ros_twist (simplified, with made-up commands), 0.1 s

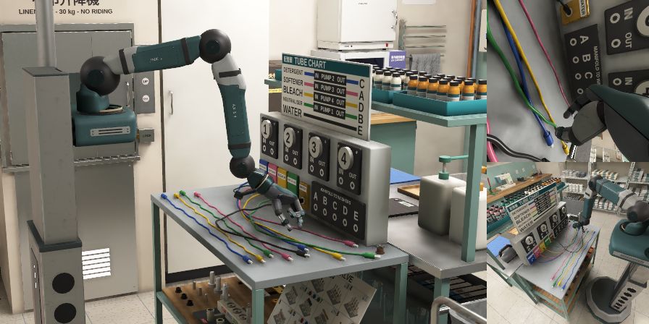R 559 -267 61, 11 -57 -82, 98 19 0, 11, tips 15 28 124, 15 65 125, 6 43 74. Camera -388 -2023 707, 40 89 -22, 91 -41 0

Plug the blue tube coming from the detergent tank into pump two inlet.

twist: {linear: {x: -0.007, y: -0.047, z: -0.026}, angular: {x: 0.01, y: 0.01, z: -0.10}}
gripper: {position: 0.011}
thumb: {thumb_x: 0.000, thumb_y: 0.000, thumb_z: 0.000}
index: {index_x: 0.000, index_y: 0.000, index_z: 0.000}
middle: {middle_x: 0.000, middle_y: 0.000, middle_z: 0.000}
